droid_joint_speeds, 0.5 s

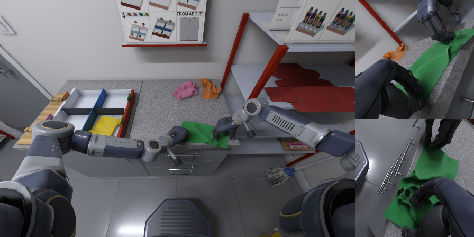R joints 60 75 -103 87 95 -62 -56, 450 -244 33, -4 -24 -97, 17 95 -24, 44, tips 15 18 124, 24 77 125, 6 76 125, -10 40 66, -21 39 60. L joints 33 65 -126 101 -21 -37 96, 449 -37 19, 30 -28 -91, -68 61 -41, 5, tips 15 -37 124, 24 -57 125, 6 -57 125, -10 -40 66, -21 -39 59. Torso joints 649. Base. Head 0 52. Camera 108 -1 633, 61 0 -79, 0 -100 0

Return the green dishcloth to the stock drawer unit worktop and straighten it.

[0.07, -0.03, 0.00, 0.06, -0.03, 0.07, 0.12, 0.54, 0.000, 0.000, 0.000, 0.000, 0.000, 0.000, 0.000, 0.000, 0.000, 0.000, 0.000, 0.000, 0.000, 0.000, 0.000, 0.00, 0.00, 0.00, 0.00, 0.00, 0.00, 0.00, 0.83, 0.003, -0.001, -0.002, 0.000, 0.000, 0.000, 0.000, 0.000, 0.000, 0.000, 0.000, 0.000, 0.000, 0.000, 0.000, 0.000, 0.000, 0.000, 0.000, 0.00, 0.00]
